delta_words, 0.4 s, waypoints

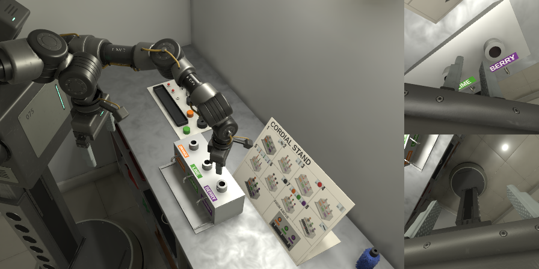R -248 661 606, 0 100 0, -21 0 -98, 110. L 66 986 795, 1 100 0, -35 0 -94, 28. Base. Camera 1171, 0 72 69, 100 0 0

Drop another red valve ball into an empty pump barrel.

R away 1 tipaway 0 L left 25 down 15 away 153 ccw 6 B500500500
